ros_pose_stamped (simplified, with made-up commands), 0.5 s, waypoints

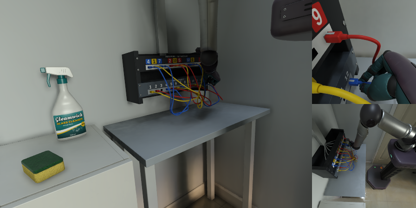R 604 -179 931, 69 -9 -72, -14 -99 0, 0, tips 10 44 123, 16 54 126, 6 44 67, -10 40 59, -21 40 53. Base. Camera -40 586 1031, 82 -53 -20, -56 -83 -8
pose: {position: {x: 0.6035, y: -0.1786, z: 0.9309}, orientation: {x: 0.924, y: -0.064, z: 0.375, w: 0.024}}
gripper: {position: 0.0000}
thumb: {thumb_x: 0.0103, thumb_y: 0.0443, thumb_z: 0.1229}
index: {index_x: 0.0161, index_y: 0.0541, index_z: 0.1263}
middle: {middle_x: 0.0065, middle_y: 0.0437, middle_z: 0.0665}
ring: {ring_x: -0.0098, ring_y: 0.0400, ring_z: 0.0586}
little: {little_x: -0.0214, little_y: 0.0400, little_z: 0.0530}
base: {forward: 0.0000, left: 0.0000, turn_left: 0.000}

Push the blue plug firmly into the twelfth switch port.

pose: {position: {x: 0.6001, y: -0.1781, z: 0.9321}, orientation: {x: 0.921, y: -0.056, z: 0.384, w: 0.023}}
gripper: {position: 0.0126}
thumb: {thumb_x: 0.0157, thumb_y: 0.0281, thumb_z: 0.1243}
index: {index_x: 0.0146, index_y: 0.0663, index_z: 0.1244}
middle: {middle_x: 0.0065, middle_y: 0.0436, middle_z: 0.0739}
ring: {ring_x: -0.0097, ring_y: 0.0395, ring_z: 0.0645}
little: {little_x: -0.0216, little_y: 0.0386, little_z: 0.0592}
base: {forward: 0.0013, left: 0.0002, turn_left: 0.002}
